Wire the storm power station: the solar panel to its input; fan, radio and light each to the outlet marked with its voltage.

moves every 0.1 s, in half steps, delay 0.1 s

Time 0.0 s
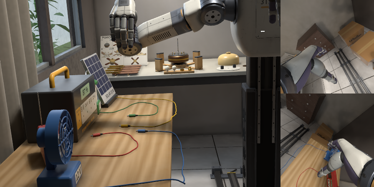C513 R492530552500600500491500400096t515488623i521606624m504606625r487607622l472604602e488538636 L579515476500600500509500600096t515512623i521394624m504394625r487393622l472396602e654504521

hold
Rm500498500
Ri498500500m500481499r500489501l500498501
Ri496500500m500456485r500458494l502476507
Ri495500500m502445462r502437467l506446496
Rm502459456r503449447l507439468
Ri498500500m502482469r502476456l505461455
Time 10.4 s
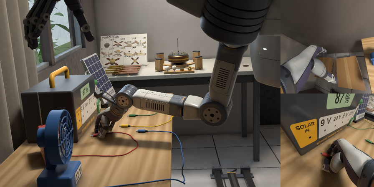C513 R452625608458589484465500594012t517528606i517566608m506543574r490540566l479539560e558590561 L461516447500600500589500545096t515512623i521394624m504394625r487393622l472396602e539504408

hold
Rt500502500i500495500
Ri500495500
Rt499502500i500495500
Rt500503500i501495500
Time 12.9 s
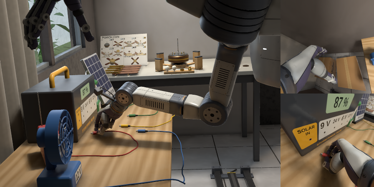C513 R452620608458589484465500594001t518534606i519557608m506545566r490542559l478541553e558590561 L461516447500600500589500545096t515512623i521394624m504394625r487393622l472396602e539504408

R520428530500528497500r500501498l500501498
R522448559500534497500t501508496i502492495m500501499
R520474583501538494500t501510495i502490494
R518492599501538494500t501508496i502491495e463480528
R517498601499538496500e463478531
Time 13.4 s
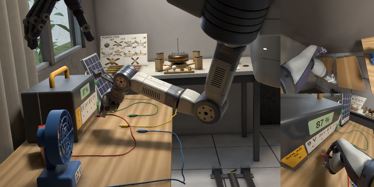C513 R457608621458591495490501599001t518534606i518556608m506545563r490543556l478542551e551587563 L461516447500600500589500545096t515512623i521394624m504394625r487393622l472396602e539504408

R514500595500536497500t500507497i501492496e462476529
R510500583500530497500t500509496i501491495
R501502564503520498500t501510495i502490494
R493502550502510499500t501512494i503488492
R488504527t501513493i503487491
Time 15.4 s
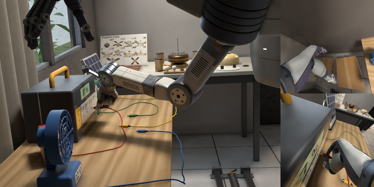C513 R450608646461592506516500599002t518534607i518556608m506545562r490544556l478542551e534576572 L461516447500600500589500545096t515512623i521394624m504394625r487393622l472396602e539504408

R489500499
R490500497t501508496
R490500497t501510496i502490494m500500501
R492500499t502511495i503489493
Rt502512494i503487491
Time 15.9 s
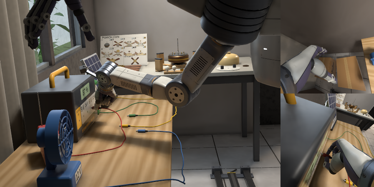C513 R449608645462592506516500599001t517534606i518556608m506545562r490544556l478542551e532575572 L461515447500600500589500545096t515512623i521394624m504394625r487393622l472396602e539504408

Rt503513493i502485489
R495498496500500500500t504514493i499483487
hold
Rt503512494i503486490
hold
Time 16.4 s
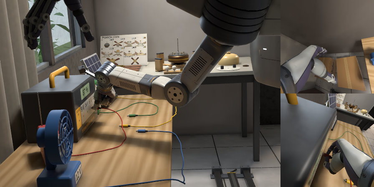C513 R448608645462592506516500599001t517535606i518557609m506545563r490544556l478542551e532575572 L461516447500600500589500545096t515512623i521394624m504394625r487393622l472396602e539504408

Rt503514493i504485489
Rt503512494i503486491
Rt503514493i504485490 L499500498
Ri504484489
hold
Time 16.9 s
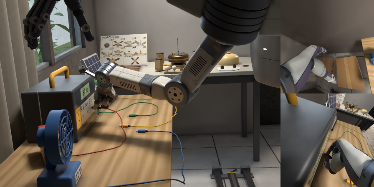C513 R448608645462592506516500599001t517535606i518557608m506545563r490544556l478542551e532575572 L461516447500600500589500545096t515512623i521394624m504394625r487393622l472396602e539504408

R497498500500500497500
R496498498500500493500t503512494i503486490
R492496499498500491500t503514493i504484489
R486496498t503517490i504482486
R482498496t504520488i505479484
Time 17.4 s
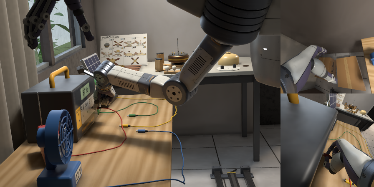C513 R448608645466594506517500599001t517535606i518557608m506545563r490544556l478542551e530573573 L461515447500600500589500545096t515512623i521394624m504394625r487393622l472396602e539504408

R476500495t505522486i506477481
R475498494t506525484i507475479
Rt506527480i507473478
Ri507473477
Ri507472476
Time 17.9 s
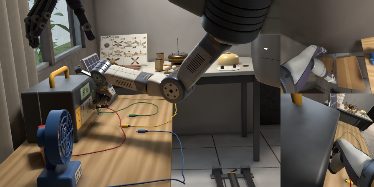C513 R446608645466594506517500599000t516537606i518558609m506545563r490544556l478542551e528572572 L462515448500600500589500545096t515512623i521394624m504394625r487393622l472396602e539504408

Rt506525481
R489498496
R493498498
R498498501
R501500502
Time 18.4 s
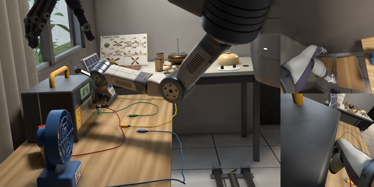C513 R446608645466594506517500599000t516538606i518559609m506545563r490544556l478542551e528572572 L461515447500600500589500545096t515512623i521394624m504394625r487393622l472396602e539504408

R504500502
R504500502
Rt505523482i507472477m500500499
Rt504520486i506475481l500500499
Rt504516489i505479485
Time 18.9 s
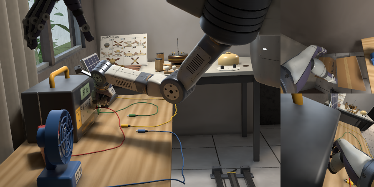C513 R446608645466594506516500599000t516537606i518558609m506545562r490544555l478542550e529572573 L461516447500600500589500545096t515512623i521394624m504394625r487393622l472396602e539504408

Rt504519486i506477482
Rt502511494i503487492l500500501
Rt500501500i500501500l500500501
R502500499t500499500i500503500
Rt500497500i500505500
Rt500492500i499509499m500499503r500498502l501499502
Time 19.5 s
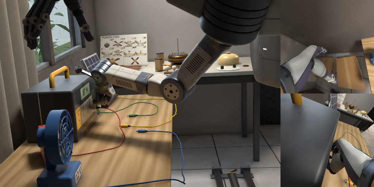C513 R446608646466594506516500599002t517535606i518559609m506545562r490544555l477542551e529572573 L461515447500600500589500545096t515512623i521394624m504394625r487393622l472396602e539504408

Rt500492501i499507499m500499506r500499503l501499503
Rt500496500i499503499m500500507r500498506l501498506
Rt501500500m500500506r500499504l500499503
Ri500499500m500500506r500497504l501498503
Rr500498504l501499503
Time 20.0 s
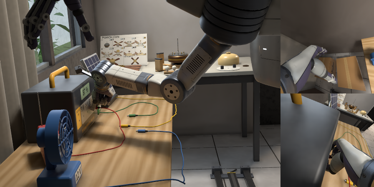C513 R446608646466594506516500599012t517528607i517566608m506544570r490541561l478540556e529572573 L461515447500600500589500545096t515512623i521394624m504394625r487393622l472396602e539504408

R497500500l501499503
Rm500500501
Rr500501501l500500501
Rm500500501r500501501l500500501
R502490499t500498500i500501500
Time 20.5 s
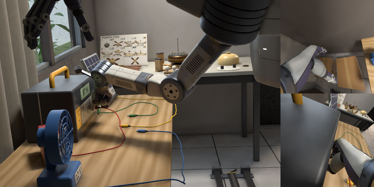C513 R446608645466594506516500599011t517529607i517566608m506544574r490540565l479539559e529572573 L461515447500600500589500545096t515512623i521394624m504394625r487393622l472396602e539504408

R507476500r500500501
R529464495
R561464491
R589474495498496501500e577540499
R604490511501490504500
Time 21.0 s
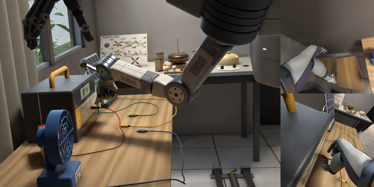C513 R456601644465594505516500599013t517527607i517567608m506544574r490540566l479539559e537577572 L461516447500600500589500545096t515512623i521394624m504394625r487393622l472396602e539504408

R606502533500484507500
R600512552500480507500
R595514566500480507500
R592516571500480507500
R583522565500480507500
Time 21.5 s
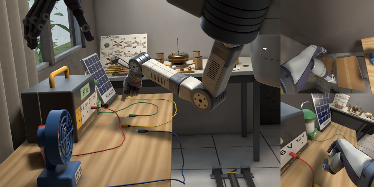C513 R480603657459591500500500600013t517527607i517567608m506544574r490540566l479539559e558582576 L461516447500600500589500545096t515512623i521394624m504394625r487393622l472396602e539504408

R572532558500482507500
R552542541499486506500
R529550521501490504500
R509544506
R503532500
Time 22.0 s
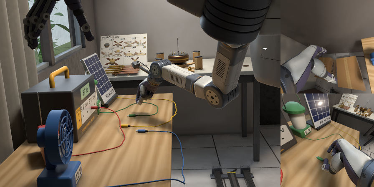C513 R491613666455589495488500599013t517527607i517567608m506544574r490540566l479539559e567581579 L461515447500600500589500545096t515512623i521394624m504394625r487393622l472396602e539504408

R500516500500500500500
hold
hold
R497500500
hold
hold
